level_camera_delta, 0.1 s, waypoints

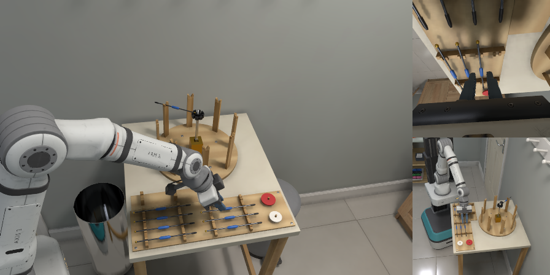R 95 829 602, 48 87 10, -21 0 98, 20. Camera 880, 4 69 73, 100 -6 0

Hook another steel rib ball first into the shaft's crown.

R509516502
